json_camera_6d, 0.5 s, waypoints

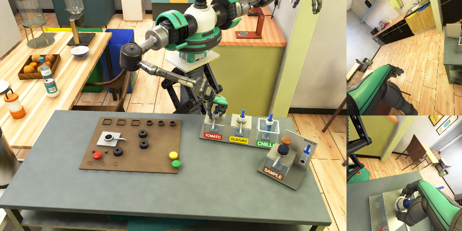R 206 -5 1371, 4 81 58, 86 -32 39, 37, tips 15 17 124, 25 69 125, 6 70 125, -10 42 56, -22 42 51. L 682 -554 1476, 1 77 64, -65 -48 59, 96, tips 15 12 123, 21 -106 124, 4 -106 125, -13 -107 122, -28 -104 102. Base. Camera 985, -1 -77 -64
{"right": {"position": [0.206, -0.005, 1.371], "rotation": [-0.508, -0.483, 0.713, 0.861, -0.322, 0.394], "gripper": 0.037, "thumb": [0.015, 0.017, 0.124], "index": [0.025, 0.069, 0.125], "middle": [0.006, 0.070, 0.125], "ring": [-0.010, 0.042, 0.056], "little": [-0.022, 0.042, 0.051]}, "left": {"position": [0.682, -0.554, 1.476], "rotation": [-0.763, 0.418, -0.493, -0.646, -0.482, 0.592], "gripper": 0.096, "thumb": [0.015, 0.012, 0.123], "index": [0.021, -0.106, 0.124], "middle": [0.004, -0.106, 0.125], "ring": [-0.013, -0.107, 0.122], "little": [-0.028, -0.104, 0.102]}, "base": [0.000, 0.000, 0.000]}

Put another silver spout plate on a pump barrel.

{"right": {"position": [0.207, -0.004, 1.371], "rotation": [-0.510, -0.516, 0.688, 0.860, -0.323, 0.395], "gripper": 0.023, "thumb": [0.018, 0.052, 0.114], "index": [0.022, 0.050, 0.120], "middle": [0.005, 0.055, 0.119], "ring": [-0.010, 0.042, 0.056], "little": [-0.021, 0.042, 0.051]}, "left": {"position": [0.682, -0.555, 1.477], "rotation": [-0.763, 0.418, -0.493, -0.646, -0.481, 0.592], "gripper": 0.096, "thumb": [0.015, 0.012, 0.123], "index": [0.021, -0.106, 0.124], "middle": [0.004, -0.106, 0.125], "ring": [-0.013, -0.107, 0.122], "little": [-0.028, -0.104, 0.102]}, "base": [0.000, 0.000, 0.000]}
